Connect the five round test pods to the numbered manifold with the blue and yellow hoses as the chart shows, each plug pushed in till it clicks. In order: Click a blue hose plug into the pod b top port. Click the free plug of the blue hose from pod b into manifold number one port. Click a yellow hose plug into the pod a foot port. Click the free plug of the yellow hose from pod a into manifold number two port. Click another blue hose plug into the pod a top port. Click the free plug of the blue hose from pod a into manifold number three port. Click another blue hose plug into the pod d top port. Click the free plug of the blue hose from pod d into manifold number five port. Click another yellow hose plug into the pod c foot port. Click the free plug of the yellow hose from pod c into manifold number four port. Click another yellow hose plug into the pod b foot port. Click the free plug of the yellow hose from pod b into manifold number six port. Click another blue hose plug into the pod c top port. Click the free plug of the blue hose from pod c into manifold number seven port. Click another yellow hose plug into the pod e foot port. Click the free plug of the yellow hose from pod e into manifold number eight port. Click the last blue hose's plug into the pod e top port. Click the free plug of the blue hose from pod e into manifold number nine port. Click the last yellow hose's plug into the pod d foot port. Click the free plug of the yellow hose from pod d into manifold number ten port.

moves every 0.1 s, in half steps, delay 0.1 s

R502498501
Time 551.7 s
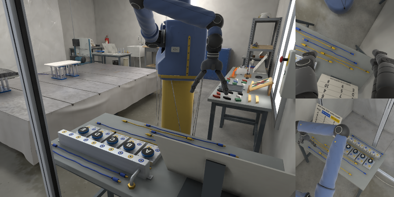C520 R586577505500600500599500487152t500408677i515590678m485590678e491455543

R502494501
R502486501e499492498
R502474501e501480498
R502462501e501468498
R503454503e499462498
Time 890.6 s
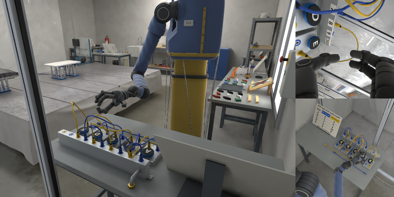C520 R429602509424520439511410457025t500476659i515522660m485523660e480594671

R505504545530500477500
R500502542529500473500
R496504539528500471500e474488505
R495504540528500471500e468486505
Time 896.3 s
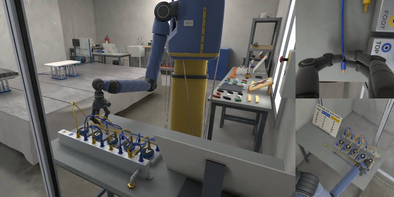C520 R424641538496600498444496417003t500484658i515507660m485513660e507605637

R511454501486530515500t500506497m500496498
R510458499484532516500t500505498
R512460498482532517500
R514462497480530515500t500506497
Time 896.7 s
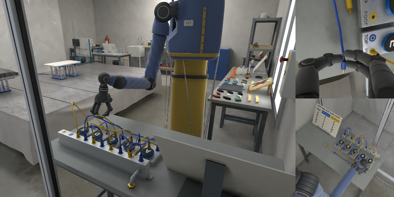C520 R426632537484598490428481433003t500484659i515507660m485513660e505604647

R516466497480528515500i500495497m500495498
R519468494480528515500t500508496i500494497m500494498
R520472495478528516500t500505498i500496498m500496499
R519474494475526515500
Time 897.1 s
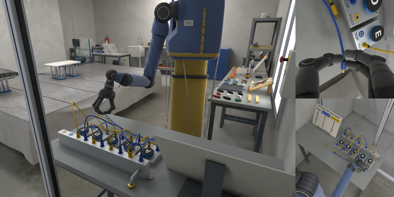C520 R429626536470593481419464453003t500485659i515506660m485513660e500602659

R520476491473526513500t500505497i500495498m500495498
R522478490472526512500
R521482488472524512500
R520486485472522512500e510500518
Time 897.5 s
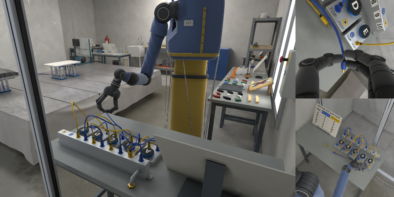C520 R432622534457585471416450477003t500484659i515506661m485513660e494599669

R518492483472522510500t500505497i500496497m500496498e556514502
R512496479469522508500t500506497i500495497m500495498e608530489
R504498480468522507500t500507496e633532487
R498500482467520507500t500508496i500494496m500494497
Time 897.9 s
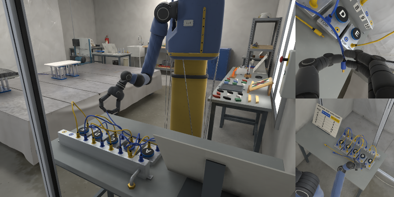C520 R434621529447575461418443502003t500485659i515506661m485513660e508603668

R492502484465520508500i500493496m500493497
R490506484464518506500t500509495m500492496
R490506484463516504500t500509495i500492496
R489506487463514502500
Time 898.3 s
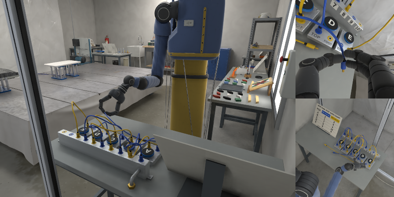C520 R432621525439563453421444527002t500485659i515506661m485513660e528605668

R489504487463514502500
R490504489463512502500e527498518
R490506489462510500500e521496518
R488504489461510498500e518496515
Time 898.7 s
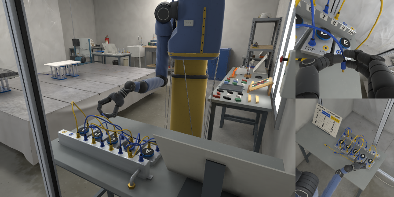C520 R429622522434550444425454548002t500485659i515506661m485513660e535605670

R489504487460508499500e512498511
R490506489460506499500e491498518
R490506489461506498500e489498517
R488504489461506498500
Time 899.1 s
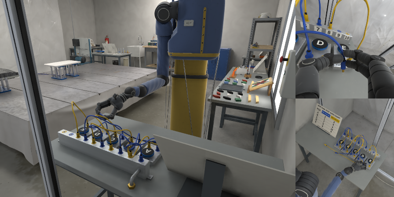C520 R426623518431534437428471563002t500485659i515506661m485513660e535604673

R490506491461504498500
R492506490461502496500
R487504486465500497500
R478506478470500498500t500507496i500495496m500494497
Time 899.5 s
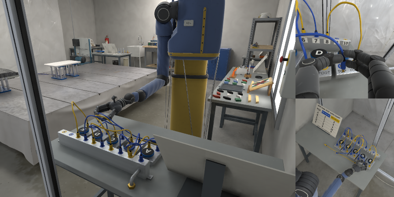C520 R423624516429518432429492570002t500485659i515506661m485513660e537605671

R475506477478500499500t500505497i500496497m500496498
R478504478
R485502488i500496498
R494496494
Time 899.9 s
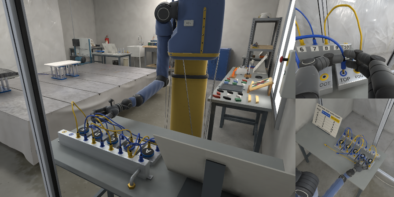C520 R418626511430510430429501571002t500485659i515506660m485513660e534606666

hold
R503496501
hold
hold
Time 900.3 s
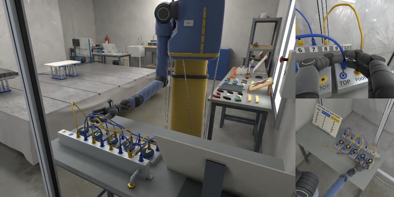C520 R418626510430511430429501571002t500485659i515506660m485513660e534606665

hold
R505506509496500499500
R509512514493500498500
R507514508m500495498
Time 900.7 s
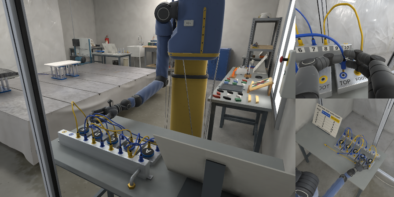C520 R418627511430510430429502571002t500485659i515506660m485513660e535605666

R500506500
R496504495
R497504497
R499506498
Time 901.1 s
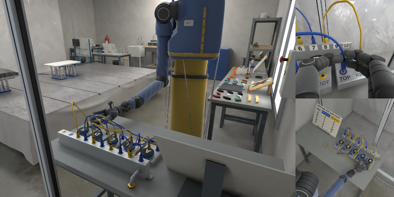C520 R418629511430509429429503571002t500485659i515505660m485513661e535606665

R499506498
R500504500
R503504501
hold
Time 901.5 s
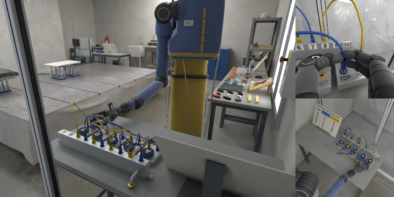C520 R417631510430509429429503571002t500485659i515505660m485513661e534606664

Rt500506497
Ri500495497
Rt500508496m500494497
Rt500509495i500494496m500493496
R503504503i500493496m500492496
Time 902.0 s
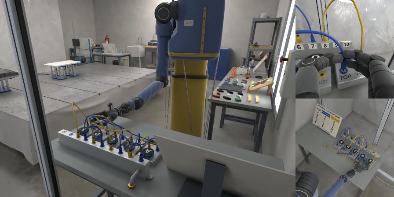C520 R417631510430509429429503571002t500485659i515505660m485513661e534606664

R504510505t500510494
R503514503
R500516500e492500496
R503514501e493500498
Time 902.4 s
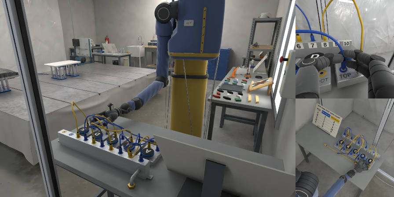C520 R417632510430509429429503571001t500485659i515505660m485513660e534606664

R506518506e499500503
R506520504
R503522501
R500516500
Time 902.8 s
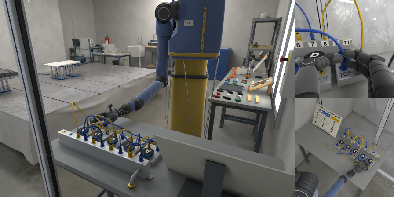C520 R418634511430509429429504571001t500485659i515505660m485513660e534606664

hold
R501506502
R501498502
R501494502
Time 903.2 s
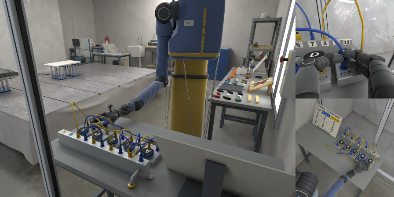C520 R418634511430509429429504571001t500485659i515505660m485513660e534606664

hold
R503498501
R503500503
hold
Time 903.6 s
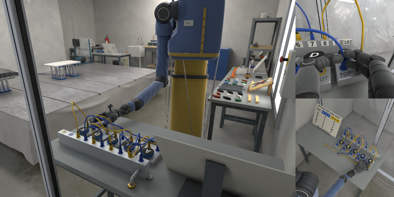C520 R417634511430509429429503571001t500485659i515505660m485513660e534606664

hold
R501500502
hold
Rt500509495
Rt500505496i500499498m500496497
R503500503t500497499i500509500m500504499
Rt500491501i500516500m500509500
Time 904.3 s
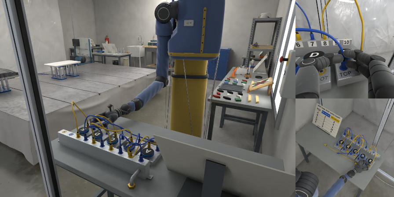C520 R417634511430509429429503571004t500484659i515507659m485514660e534606664

Rt500491501i500517501m500510500
Rt500491502
Rt500497499i500505500m500503500
Rt500500499i500501500
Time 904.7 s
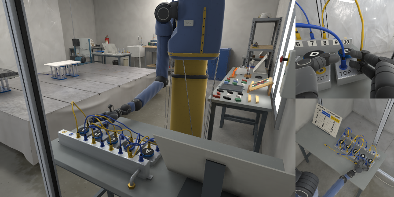C520 R418634511430509429429503571026t500475660i515523660m485523660e534606664

hold
hold
R503496503
hold
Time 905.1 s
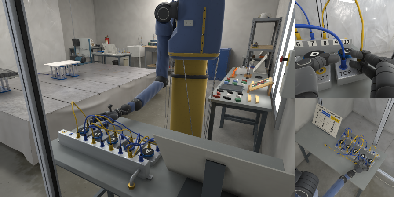C520 R418634511430509429429503571025t500476659i515523660m485523660e534606665

R508496506
R518492515e505498515
R528486526e493492541
R544472542502498495500e488486572
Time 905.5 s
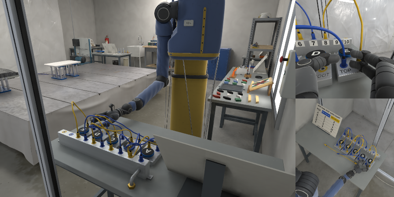C520 R421633514430509430429503571025t500476659i515523660m485523660e535605669

R559458554509496489500e504480585
R564444552514492480500e513478582
R563434542516490473500e505478572
R564434527519488470500
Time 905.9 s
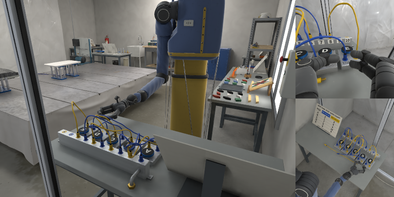C520 R433624524435525428427507568025t500476659i515523660m485523660e537600686

R567442511521488470500
R575456489523490467500
R579472471523492467500
R579484458523494469500e491518444
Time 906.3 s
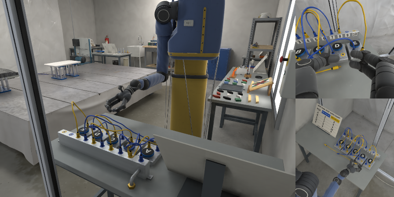C520 R448616523448549430425513564025t500476659i515523660m485523660e537600686

R576488451523494469500
R572490450525498468500
R571490448525500468500e480524397
R564486451525502473500
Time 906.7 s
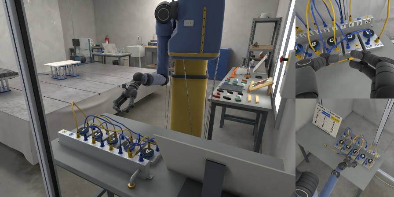C520 R464615514462569439427519566025t500476659i515523660m485523660e535605670

R555486456522502478500
R550486462520504478500
R545488466517506482500
R542488467518508483500e363480439
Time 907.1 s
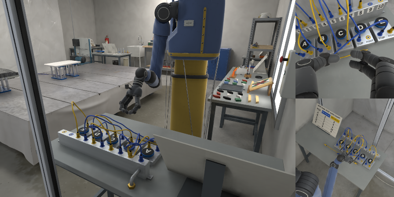C520 R474613507471581450432520571025t500476659i515523660m485523660e507604658

R538488470516508486500e408482434
R543484464518508485500
R560482452520514483500
R566484446523522482500
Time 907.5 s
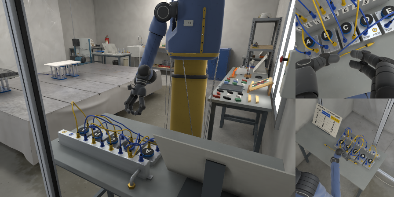C520 R484612500476589462440517578025t500476659i515523660m485523660e484598642

R568492445524528483500
R564504451521532487500
R555518458518534490500
R545528466515534493500
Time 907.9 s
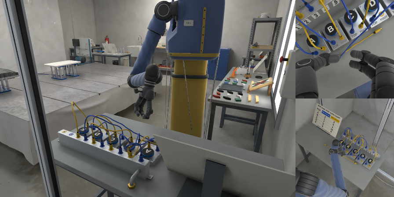C520 R496614491477596481460508591025t500476659i515523660m485523660e477593618

R537538473511536496500
R527544480509538497500e506488443
R519544487506538498500e505490454
R513544489504538501500e507492464
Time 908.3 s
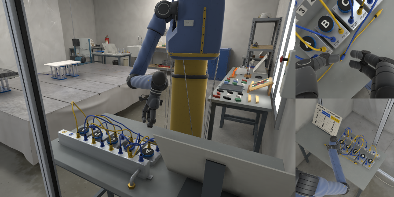C520 R502623487476597494486502599025t500476659i515523660m485523660e477590606

R511546494503538503500e509496470
R507542496503532503500
R504536501
R503522501
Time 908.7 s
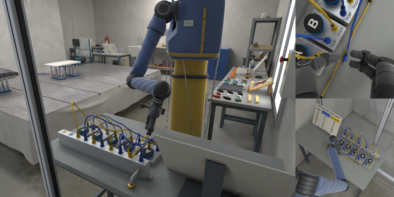C520 R503633486474596502508500600025t500476659i515523660m485523660e478589601

R501508502498500501500
hold
hold
R501498502504486501500
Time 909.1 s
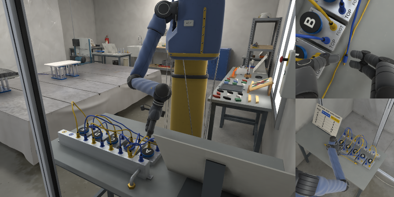C520 R503634486473596502508501600025t500476659i515523660m485523660e479589602

R501498502510472499500
R501496502512464498500
R503496503511464501500
R501496504511464501500
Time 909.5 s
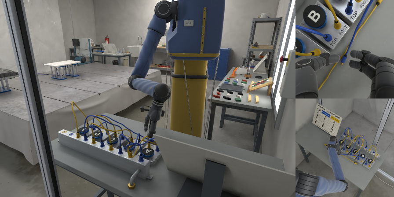C520 R503634486473596503485493599025t500476659i515523660m485523660e481591602

R501498502511464501500
R501498502511466501500
R500496500511466501500
R500496500510464499500
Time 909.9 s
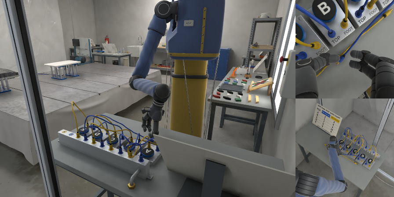C520 R502634486472596504461485591025t500476659i515523660m485523660e483592603

R501496502510464499500
R501496504511466501500
R501496502511466501500
R501498502513466500500
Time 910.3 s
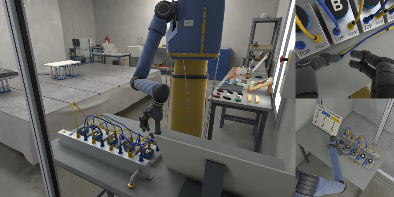C520 R502634486472596504440479577025t500476659i515523660m485523660e485593604

R501498502513464500500
R501498502511464501500
R501498502510466499500
R501496502510466499500
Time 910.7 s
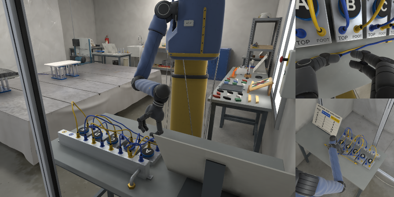C520 R502634486471595505422473557025t500476659i515523660m485523660e487594605

R500500500511468501500
R499516492506478500500
R499534485
R500542487
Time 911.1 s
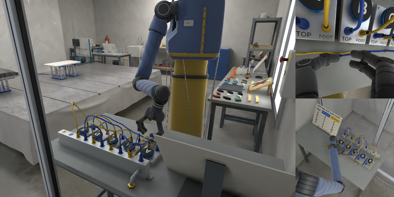C520 R501638484470595506414471542025t500476659i515523660m485523660e490595605

R500536494
R499528498
R501518504
R506508517
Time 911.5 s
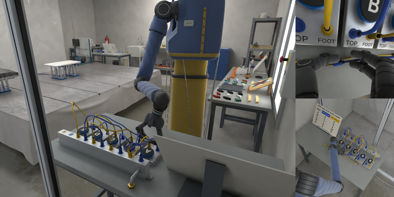C520 R501645483470595506414471542025t500476659i515523660m485523660e491595605

R510500530
R512500540
R511498539501500502500
R505494521
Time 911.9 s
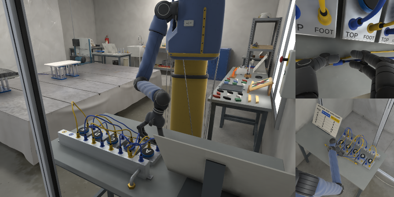C520 R502645490470595505414471543025t500476659i515523660m485523660e489596611

R501486504
R501468496
R502456499500502500500
R503464501496514499500
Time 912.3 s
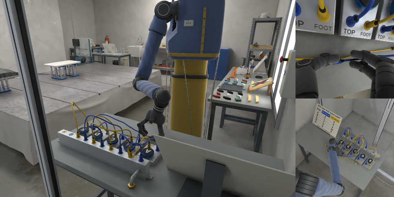C520 R502640490470595505415471543025t500476659i515523660m485523660e488596610

R503482503492528501500
R503492503490534501500
R501492504488536502500e496498499
R501494504488536502500e498498501
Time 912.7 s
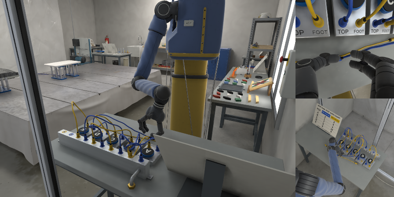C520 R502638490471596505426474562025t500476659i515523660m485523660e486595609

R504494505489536499500
R506492504489534499500
R504492505487534500500
R503492503488534502500
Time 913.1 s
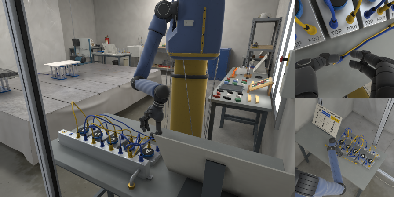C520 R503637491472596504445481581025t500476659i515523660m485523660e484594609

R503494503490534501500
R503494503490536501500
R502494506489536499500
R504494505489534499500
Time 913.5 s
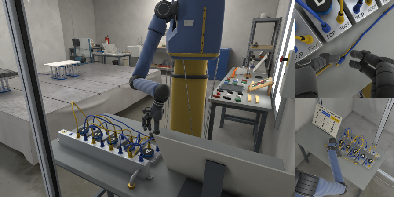C520 R503636492473596504467487594025t500476659i515523660m485523660e481592608

R503492503489534499500
R503492503488536502500
R503492503488536502500
R504494505490536501500
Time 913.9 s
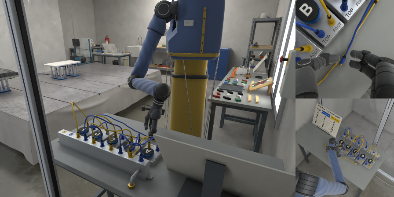C520 R503635492473596502492496600025t500476659i515523660m485523660e478591608

R503494503489532499500
R503494503494520500500
hold
hold
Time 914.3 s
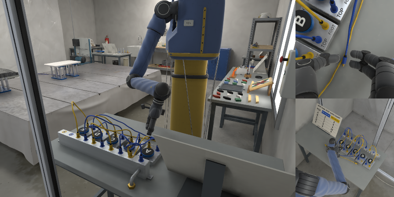C520 R503635492473596502508500600025t500476659i515523660m485523660e476590607

R503498501500500500500
R503500501499500498500
R503510503496504493500
R504520507491506486500
R505526509490508482500
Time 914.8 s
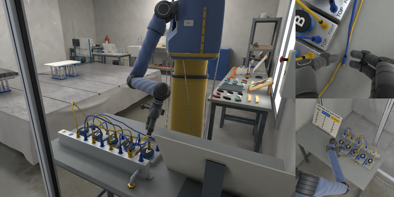C520 R504636492477597500509502600025t500476659i515523660m485523660e481593611

R505526509490508482500
R502532506492506490500
R499536503
R497528499
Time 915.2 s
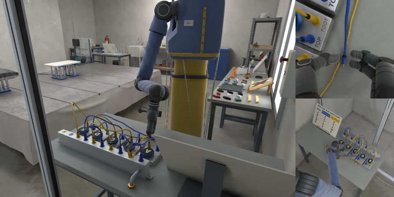C520 R504643494488599496515506599025t500476659i515523660m485523660e494599618

R500518500
R503508501
hold
hold
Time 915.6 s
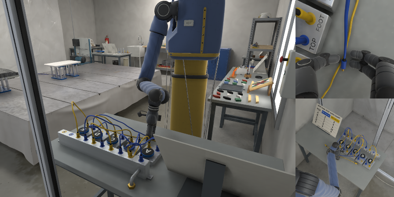C520 R504647493487599495514506599025t500476659i515523660m485523660e495600618

R501496502
Rt500505500i500496500m500496500
Ri500495500m500495500
Rt500505500i500495500m500495500
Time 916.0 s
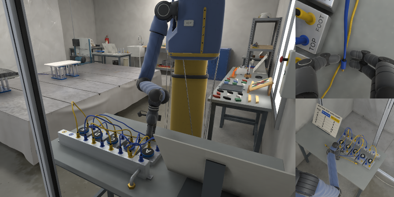C520 R504647493487599495514507599019t500479659i515520660m485520660e495600618

Rt500503500i500495500m500495500
Rt500503500i500495500m500495500
Rt500503500i500495500m500495500
Rt500503500i500495500m500495500
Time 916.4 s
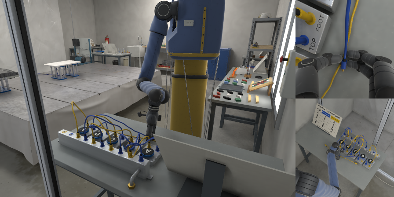C520 R504647493487599495514507599010t500483659i515515660m485515660e495600618

Rt500499500i500495500m500501500
Ri500495500
Ri500495499m500501499
Ri500495500
